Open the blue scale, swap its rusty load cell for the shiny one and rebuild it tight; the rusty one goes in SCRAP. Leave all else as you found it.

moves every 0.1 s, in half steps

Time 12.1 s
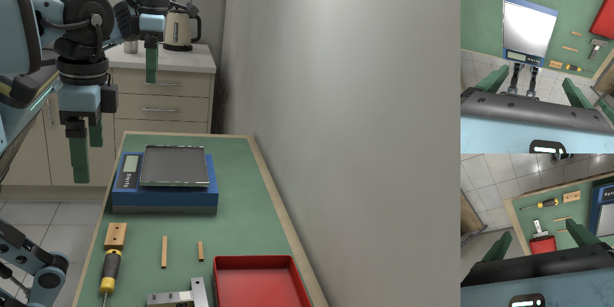C526 R451575384500600500487500599110e393530334 L461560464499600500514500401110e437539528

hold
hold
hold
E507504
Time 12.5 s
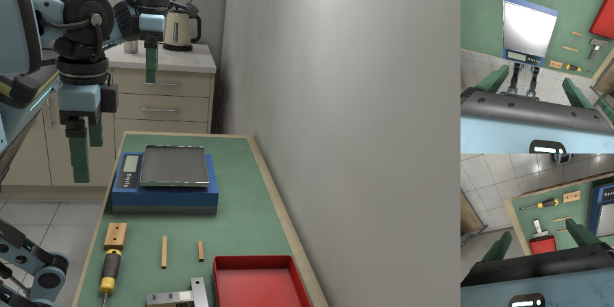C526 R451575384500600500487500599110e393530334 L461560464499600500514500401110e437539529

E530517
E562536
E591552
E605560
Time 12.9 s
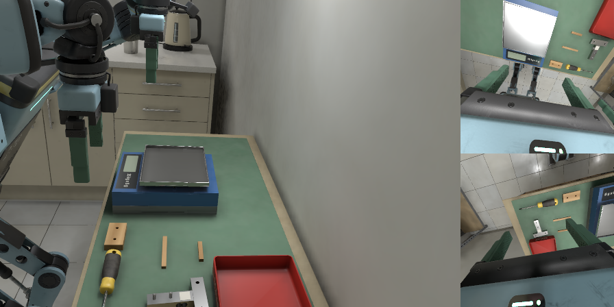C526 R451575384500600500487500599110e393530334 L461560464499600500514500401110e437539529

E596555
E568539
hold
hold
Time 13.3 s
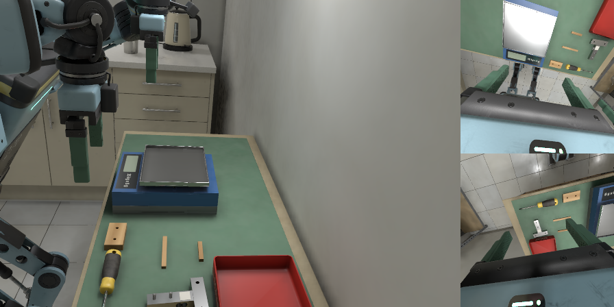C526 R451575384500600500487500599110e393530334 L461560464499600500514500401110e437539529

hold
hold
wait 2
L504532532500500500490e498500546
L507564562500500500480e490498590
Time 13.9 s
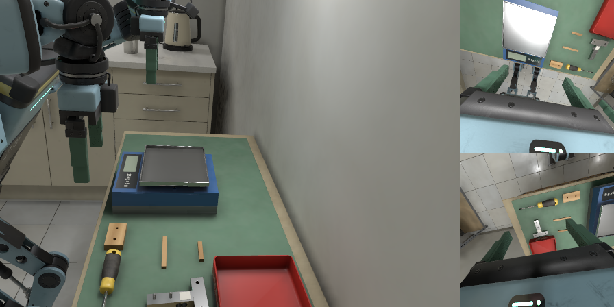C526 R451575384500600500487500599110e393530334 L461562466500600500514500401108e437539532

L510578581e485502601
L510578579500500500487e488518592
L508578574500502500500e492534584
L508578574500502500490
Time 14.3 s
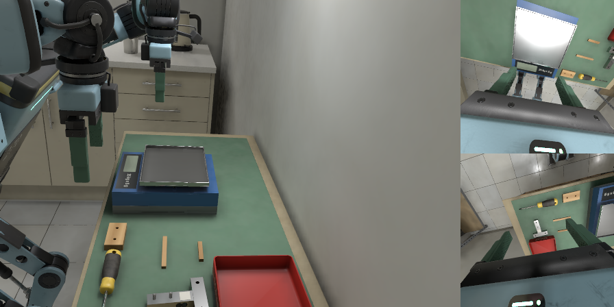C526 R451575384500600500487500599110e393530334 L463580483500600500514500401080e434543552

L508576576
L510578577500500500490
L510576577
L509570570
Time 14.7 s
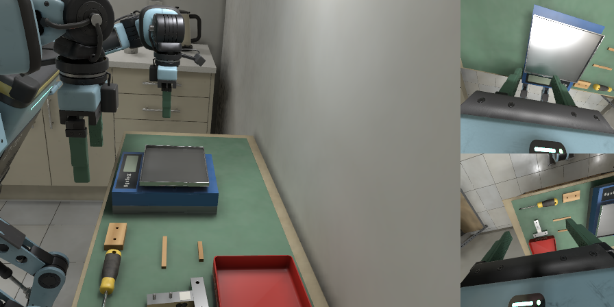C526 R451575384500600500487500599110e393530334 L465596500500600500513500401060e431554568

L506544544
hold
hold
hold
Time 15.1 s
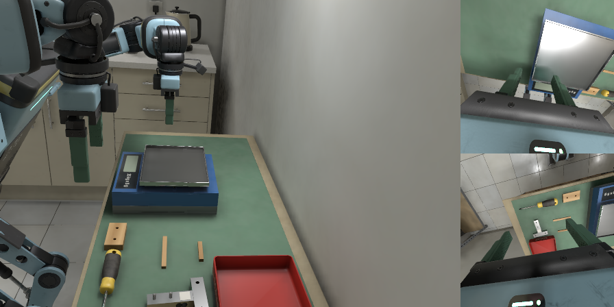C526 R451575384500600500487500599110e393530334 L465602505500600500513500401060e429558573

hold
hold
hold
R504502500500498498500
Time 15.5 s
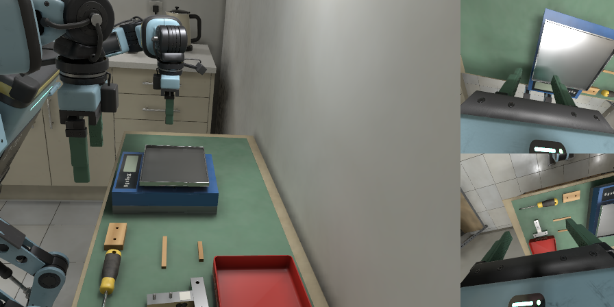C526 R451575384500600500487500599110e393530334 L465602505500600500513500401060e429557573

R514504499500494494500
R522506499503488488500e496504498
R532506498503484482500e494504496
R540506496501478478500e494506496
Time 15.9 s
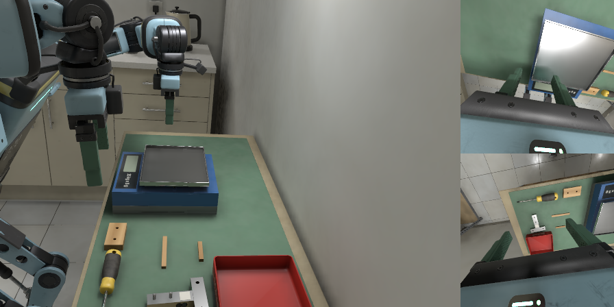C526 R454576384506600501481500598110e393530334 L466602505500600500513500401060e429557572

R548506496499472474500e496508494 Le498494500
R556504497498468468500e494510494
R562500497494464464500e492510492
R566496497492458460500e494512492
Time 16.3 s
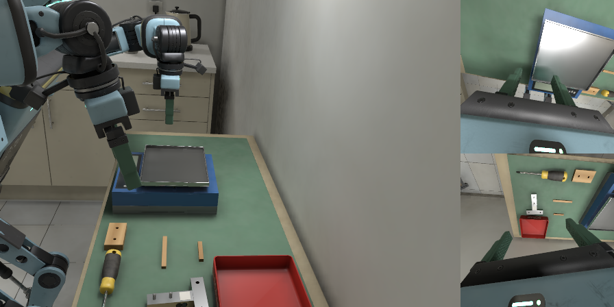C526 R467577383530595504458510590110e392532332 L465602505500600500513500401060e429557572

R570492497488454455500e492514490 L500500500
R572486499482448451500e492516490
R570478503476444449500e492516490
R568470507470442447500e492516490
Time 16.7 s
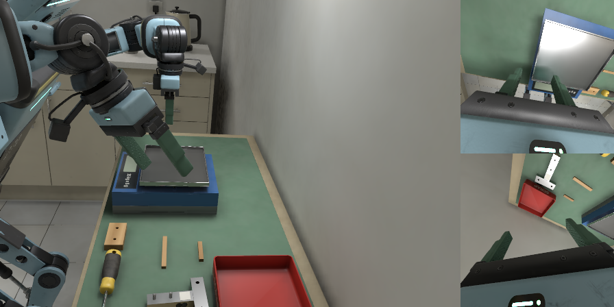C526 R483574383558581510435538566110e390535330 L465602505500600500513500401060e429557573

R563464513465442442500e492518490
R555460519459440440500e492520490
R543456526455438440500e493520488
R533454532451440438500e493520488
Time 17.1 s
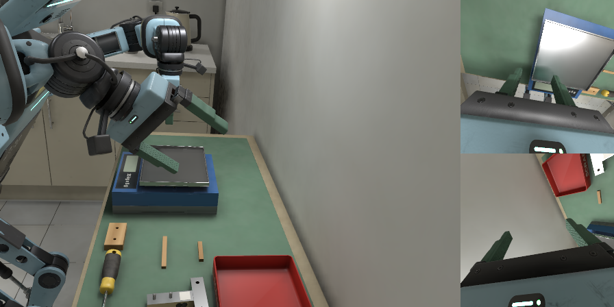C526 R494567386579558520439575525110e389539328 L465602505500600500513500401060e429557573

R520456539449440436500e492520490
R506460546447442435500e494522490
R494460550445444433500e494522490
R481468553445448433500e496522490
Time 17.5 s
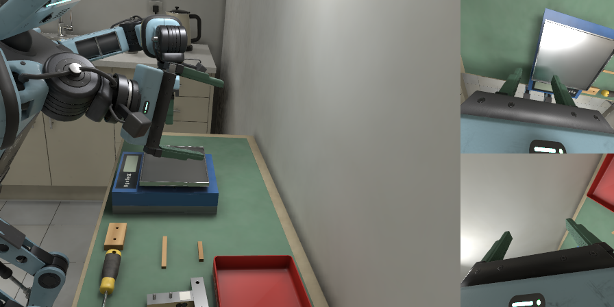C526 R497557397586526544489593466110e388543326 L465602505500600500513500401060e429557573

R471474555447450433500
R461480554451452434500
R453488554455456436500
R450496550459458440500
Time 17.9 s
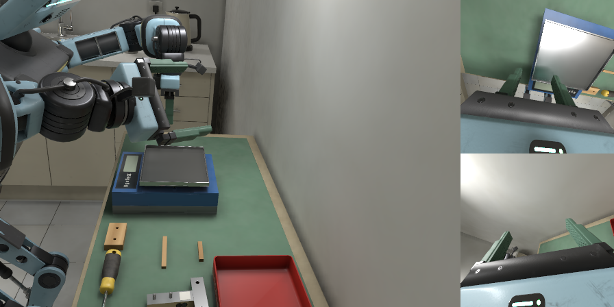C526 R489552409574506567548565441110e387547324 L465602505500600500513500401060e429557573

R446502545463462442500
R444504541466464446500e498512496
R448508536472468453500e498504498
R453510528476472457500
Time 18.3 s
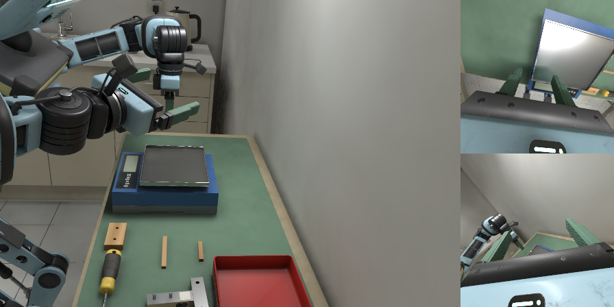C526 R477553418554500584582524447110e387550323 L465602505500600500513500401060e429557573

R457512524480476463500
R463512518483480469500
R469510513489484475500
R478506509493488484500e500500500
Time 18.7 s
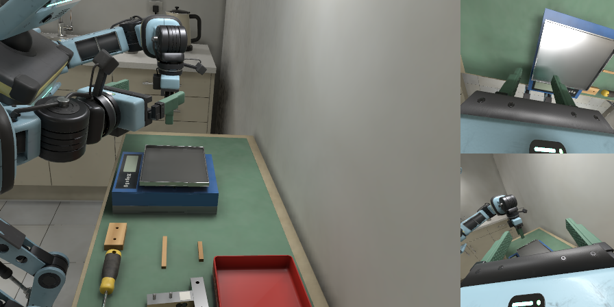C526 R469556422541499591591497459110e387553322 L465602505500600500513500401060e429557572

R488504505494492492500
hold
hold
hold
hold
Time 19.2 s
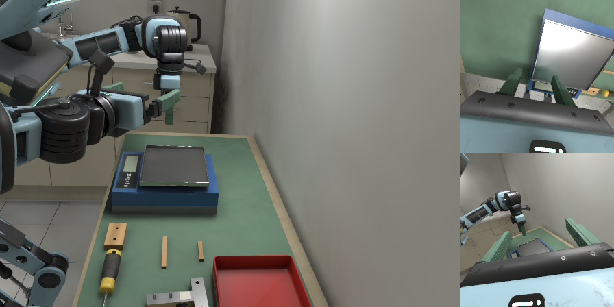C526 R467556423537500593593492463110e387552323 L465602505500600500513500401060e429557573

R500500500500500498500
R498498500502498496500
R494496500502494494500
R490494498502490490500e506526494
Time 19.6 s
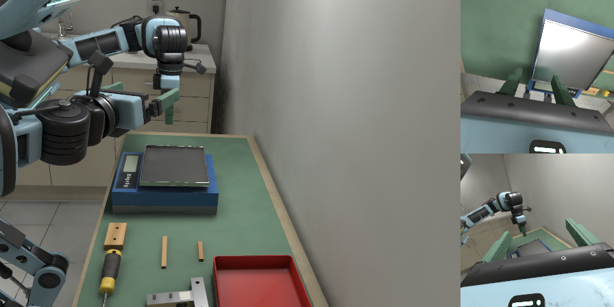C526 R467556423535498594593490465110e387553322 L465602505500600500513500401060e429557573

R486494497503488486500e510538492
R484496499503484482500e514546491
R482500501503480478500e520552491
R478506503501476476500e526560493
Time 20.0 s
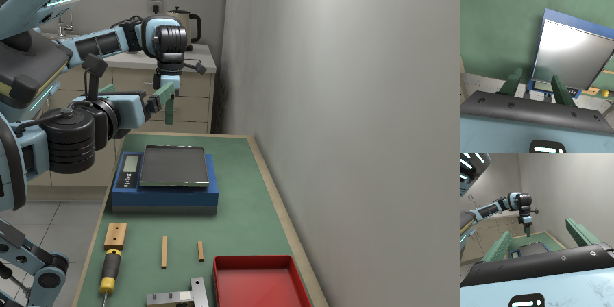C526 R463555422523492597595479475110e390563320 L465602505500600500513500401060e429557573

R474510507499474474500e534562498
R473520513497472472500e542564502
R473528519493468470500e554568509
R473538523489466469500e559564515
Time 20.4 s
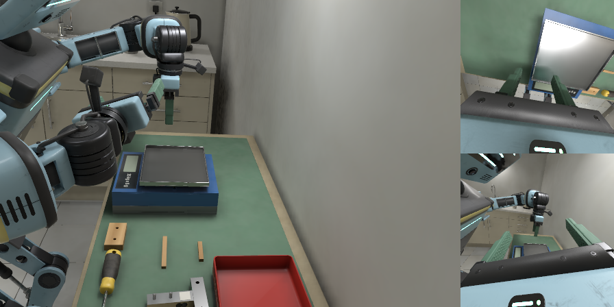C526 R457559425500492600591459496110e399577321 L465602505500600500513500401060e429557573

R475546529488464467500e567558523
R476556537482462465500e577554532
R480566541476460465500e586546542
R486572545472460463500e588536548
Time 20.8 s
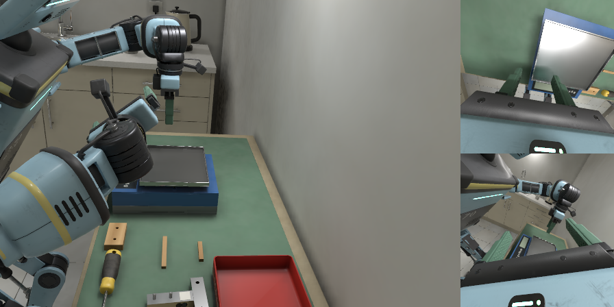C526 R453569432476505597577441522110e415588328 L465602505500600500513500401060e429557572

R492574546468462462500e589522556
R498576546462464462500e589510562
R506576544458466460500e587500568
R514572541456468458500e583488574
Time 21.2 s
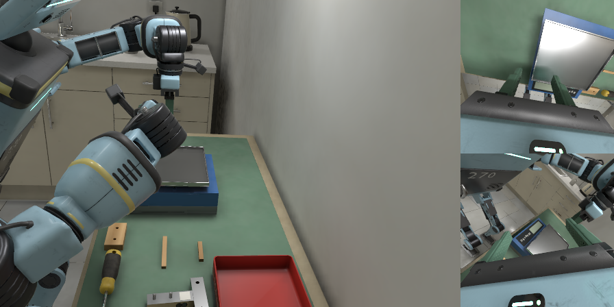C526 R451587443454543578543434562110e435591341 L465602505500600500513500401060e429557572

R522566535454472460500e575476574
R529558531454474460500
R535548526454478458500
R539536520454482458500
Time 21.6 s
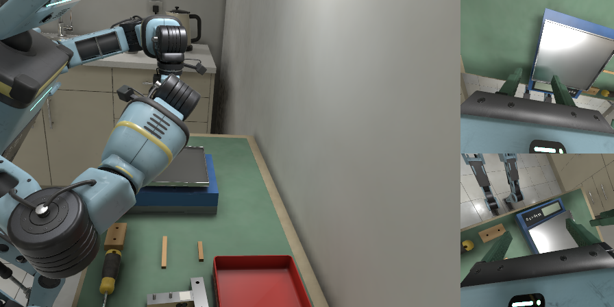C526 R457600450460578548509452587110e450585358 L465602505500600500513500401060e429557572

R541524516458486460500
R541514512462490464500
R540506508464492466500
R536498508467494468500
